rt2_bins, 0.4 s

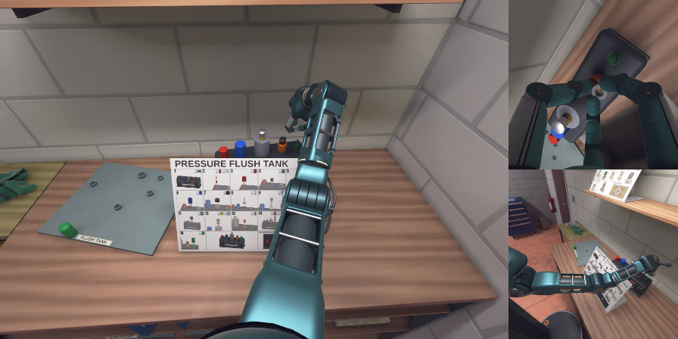R 772 -145 252, 40 9 -91, -89 -20 -41, 14, tips 0 -11 149, 16 9 151, -15 9 151. Base. Camera 112 -1 691, 71 0 -70, 0 -100 0

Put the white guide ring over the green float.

0 130 112 97 127 129 126 255 128 128 128 128 128 128 128 128 128 128 128 128
